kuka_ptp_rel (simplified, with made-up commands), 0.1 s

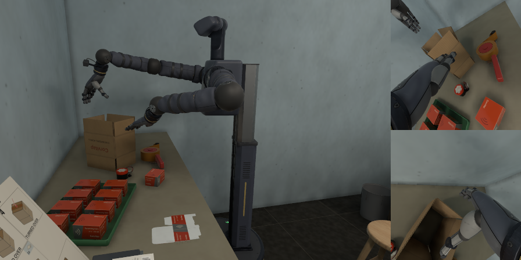R joints 99 -5 -87 44 73 -92 75, 663 31 1137, -21 12 -97, 86 -45 -24, 96, tips 15 -28 114, 21 122 113, 4 123 114, -13 123 111, -29 119 90. L joints 6 86 -23 131 88 -34 -16, 398 244 990, 10 -14 -99, -61 77 -17, 30, tips 56 -104 74, 27 -144 97, 5 -153 102, -18 -145 97, -40 -124 85. Torso joints 751. Base. Camera 254 1364 1320, -7 -97 -25, -100 7 1

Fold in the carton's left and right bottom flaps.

R: PTP_REL {A1 -1.03, A2 0.41, A3 -0.24, A4 1.57, A5 -0.59, A6 0.44, A7 1.32}
R: SET_thumb({thumb_x 0.0, thumb_y 3.8, thumb_z 2.8})
R: SET_index({index_x 0.0, index_y -3.9, index_z 3.1})
R: SET_middle({middle_x 0.0, middle_y -4.5, middle_z 3.6})
R: SET_ring({ring_x 0.0, ring_y -4.0, ring_z 2.9})
R: SET_little({little_x 0.8, little_y -5.4, little_z 3.6})
L: PTP_REL {A1 2.78, A2 -5.36, A3 -1.31, A4 1.18, A5 -6.17, A6 -5.06, A7 5.23}
L: GRIP(29.1)
